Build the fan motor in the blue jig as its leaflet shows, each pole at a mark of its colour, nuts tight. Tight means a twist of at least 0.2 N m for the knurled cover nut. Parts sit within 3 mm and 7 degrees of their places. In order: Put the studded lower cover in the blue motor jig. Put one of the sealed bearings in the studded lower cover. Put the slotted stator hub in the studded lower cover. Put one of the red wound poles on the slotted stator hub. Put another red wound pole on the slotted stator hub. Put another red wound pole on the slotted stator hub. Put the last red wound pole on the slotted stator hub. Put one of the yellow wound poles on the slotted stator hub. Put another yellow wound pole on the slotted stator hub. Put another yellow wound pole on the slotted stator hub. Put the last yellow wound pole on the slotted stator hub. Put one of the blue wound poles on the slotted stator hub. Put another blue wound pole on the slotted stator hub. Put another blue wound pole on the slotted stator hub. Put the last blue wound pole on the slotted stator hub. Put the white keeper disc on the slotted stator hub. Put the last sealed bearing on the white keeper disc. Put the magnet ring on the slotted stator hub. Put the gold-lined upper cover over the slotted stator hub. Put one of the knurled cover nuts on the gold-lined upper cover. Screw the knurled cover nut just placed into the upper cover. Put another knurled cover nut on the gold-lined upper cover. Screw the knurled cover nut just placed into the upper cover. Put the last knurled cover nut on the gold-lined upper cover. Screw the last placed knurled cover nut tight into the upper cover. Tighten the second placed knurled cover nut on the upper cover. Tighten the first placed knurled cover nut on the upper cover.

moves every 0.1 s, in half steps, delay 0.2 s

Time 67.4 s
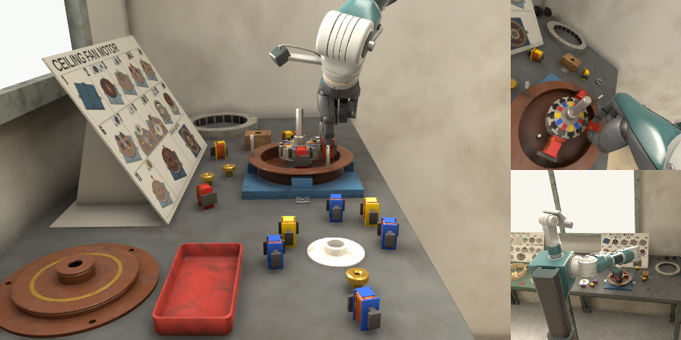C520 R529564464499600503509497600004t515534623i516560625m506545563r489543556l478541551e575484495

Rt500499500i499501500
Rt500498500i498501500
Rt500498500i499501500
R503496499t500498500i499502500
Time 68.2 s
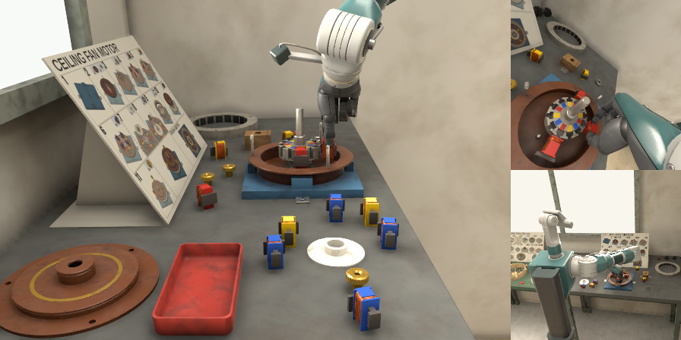C520 R530562464499600503509497600011t515529624i515565625m506545563r490542556l478541551e575483495

R561458494m500501504r500500502l500500502e509446517
R554484494r500500502l500500502e509472512
R534498497501502498500m500500502r500500502
Rr500500502l501500502
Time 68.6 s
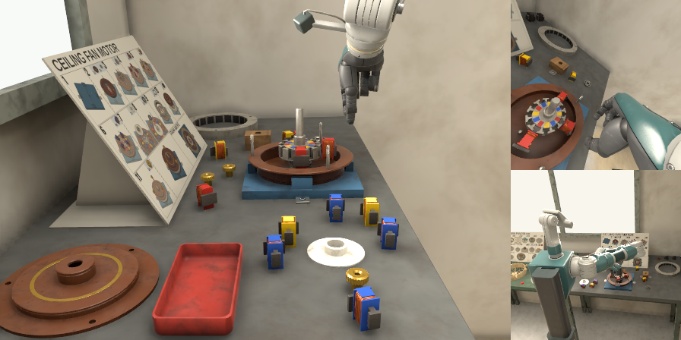C520 R542551463499600503509497600021t515522625i515572625m506544571r490541562l478539556e578472501

Rr500500502l501500502
Rm500500502r500500502
hold
Rr500499501l500500501
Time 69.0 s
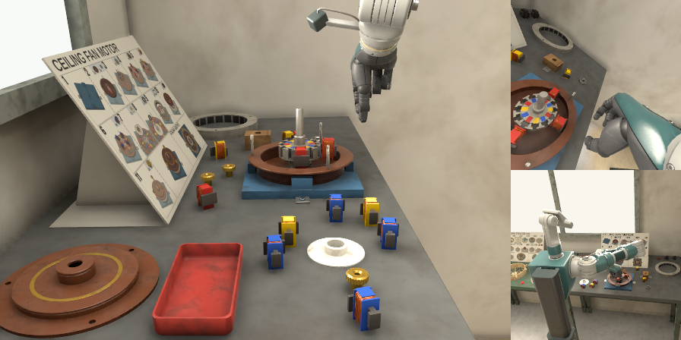C520 R544551463499600504510497599021t515522625i515572625m506544573r490541564l479539558e579472501

B502497500
B507488498
B515476497
R500502504 B523466496
B527460495
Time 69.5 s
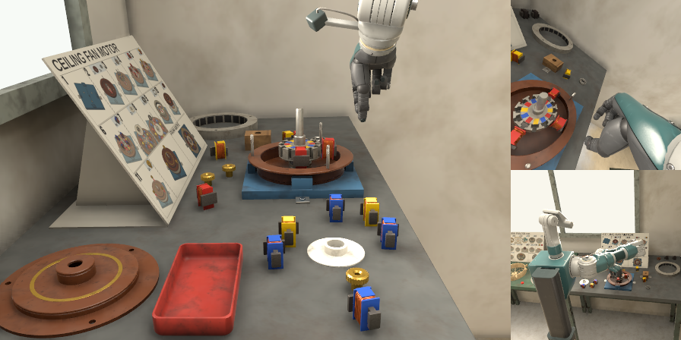C520 R543551465499600504510496599021t515522625i515572625m506544574r490540566l478539560e577472506

B527459494
B524463495
B518473497
B509485498
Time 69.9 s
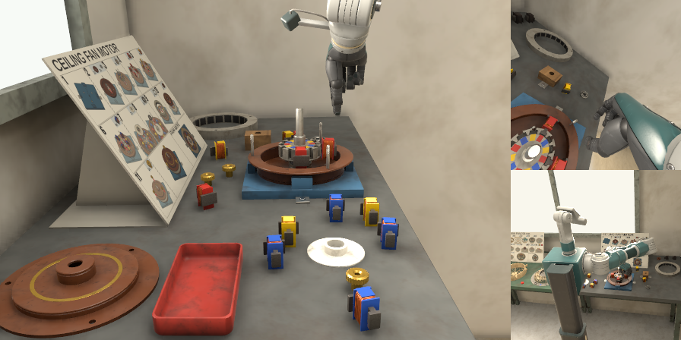C520 R533552485500600503512497599021t515522625i515572625m506544574r490540566l478539560e568472524

hold
hold
hold
hold
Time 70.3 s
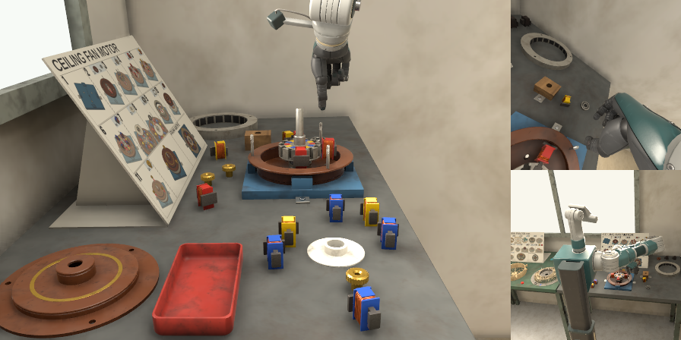C520 R531551491500600503512497599021t515522625i515572625m506544574r490540566l478539560e566472528

hold
hold
hold
hold
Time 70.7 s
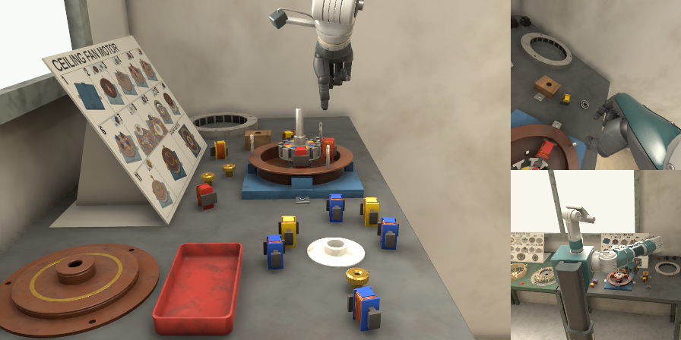C520 R531551491500600504512497599021t515522625i515572625m506544574r490540566l478539560e566472528

R493484489500490500500
R479472476499476497500
R460470456499454497500
R444474440500436496500
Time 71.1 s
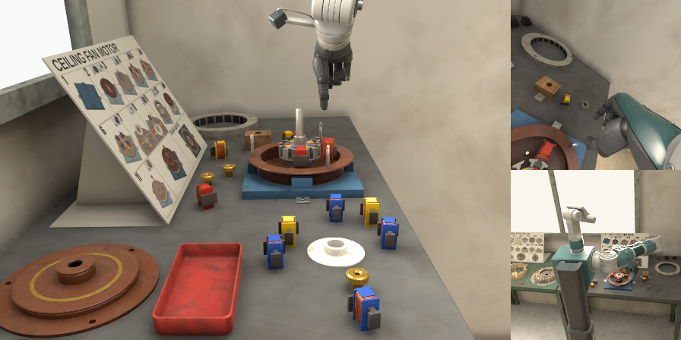C520 R530549490500600503507497600021t515522625i515572625m506544574r490540566l478539560e565471527

R432476429501424494500
R429476427501420494500
R429488427501420494500
R431504428503420495500
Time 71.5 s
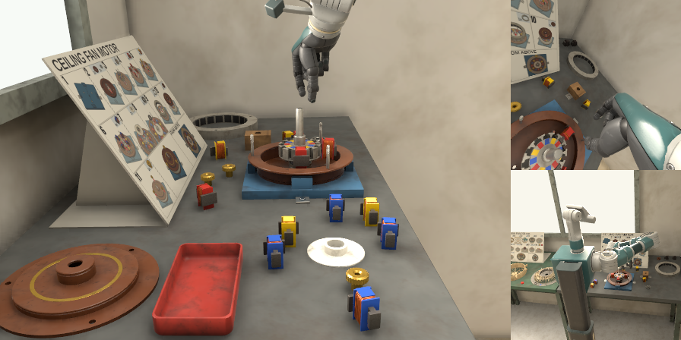C520 R519545480502600504468497595021t515522625i515572625m506544574r490540566l478539560e560467522

R432526426502418497500
R431544423504418498500e474504464
R431554423504418498500e473514459
R429556422504416498500
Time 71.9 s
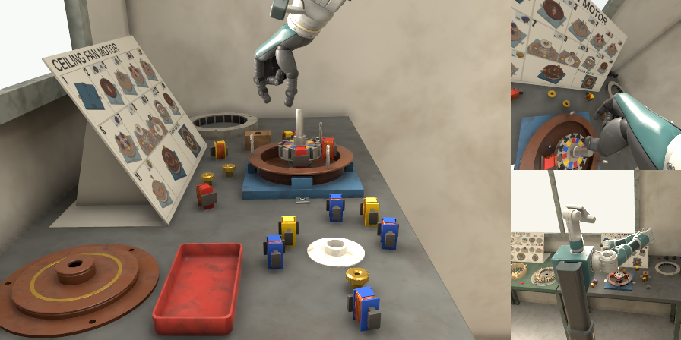C520 R502546463504600508417499555021t515522625i515572625m506544574r490540566l478539560e553465513

R428558424505416499500
R430554425504416500500
R433554427504420500500
R438550435503426502500
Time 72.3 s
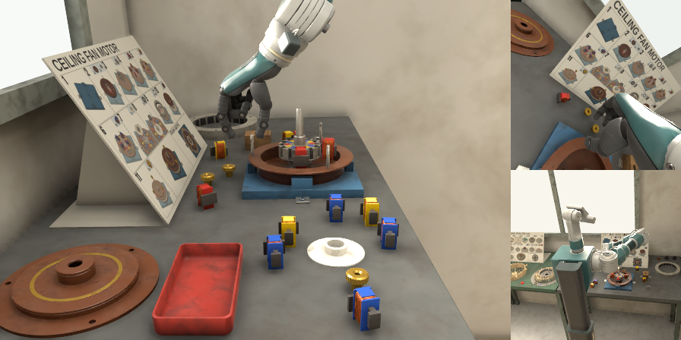C520 R487558447500599514400500498021t515522625i515572625m506544574r490540566l478539560e547469503

R454538448503442502500
R469524466501462503500
R485512482499482502500
R497504494499494502500
